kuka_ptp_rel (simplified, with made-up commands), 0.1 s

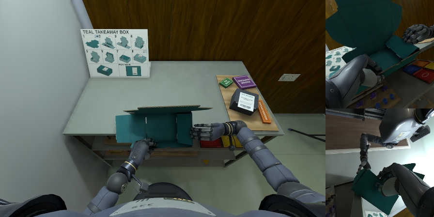R joints 9 33 -21 74 -47 94 30, 395 -149 861, 27 91 -31, -65 41 64, 16, tips 15 42 121, 21 74 127, 4 73 128, -13 69 123, -27 63 109. L joints -31 17 -24 115 19 -2 0, 350 41 810, 48 -49 -72, -77 16 -62, 0, tips 15 -40 124, 20 -52 125, 4 -51 125, -12 -49 121, -27 -49 109. Torso joints 736. Base. Head 0 54. Camera 117 0 1439, 59 0 -81, 0 -100 0

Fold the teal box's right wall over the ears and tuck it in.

R: PTP_REL {A1 -0.23, A2 0.10, A3 0.09, A4 0.29, A5 0.01, A6 -0.30, A7 0.12}
R: GRIP(1.2)
R: SET_thumb({thumb_x 0.0, thumb_y 1.1, thumb_z -0.1})
